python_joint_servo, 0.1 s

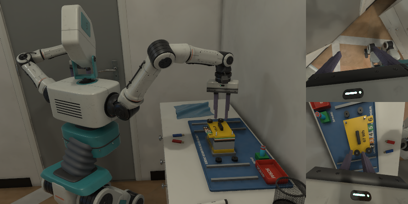R joints 7 143 -36 90 -34 76 139, 287 -590 132, -1 0 -100, -21 98 0, 34. L joints -12 117 39 114 -55 100 -141, 334 338 157, 0 0 -100, 0 -100 0, 128. Torso joints 203. Base. Camera -716 -867 610, 79 50 -37, 52 -85 -6
right.servo_j([0.118, 2.504, -0.631, 1.566, -0.602, 1.323, 2.418])
right.gripper.move(0.034)
left.servo_j([-0.209, 2.044, 0.680, 1.992, -0.961, 1.742, -2.453])
left.gripper.move(0.128)
torso.move(0.203)
base.move(0.000, 0.000, 0.000)

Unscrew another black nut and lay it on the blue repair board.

right.servo_j([0.148, 2.456, -0.619, 1.592, -0.665, 1.313, 2.643])
left.servo_j([-0.208, 2.045, 0.680, 1.990, -0.960, 1.742, -2.454])
